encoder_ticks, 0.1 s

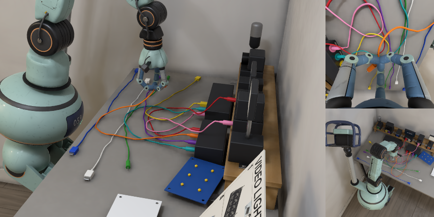R joints 6 1 130 7 36 -159, 327 -18 101, 4 5 -100, -84 54 0, 0, tips 0 -7 132, 6 3 133, -3 5 132. Torso joints 180. Base. Camera 602 -1222 652, -18 88 -45, 98 22 3
2111,2065,3531,2132,2454,243,0,0,-7,132,6,3,133,-3,5,132,180,0,0,2048

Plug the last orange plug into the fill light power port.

2206,2105,3461,2158,2479,229,37,0,20,104,-25,-15,87,26,-16,86,180,0,0,2048
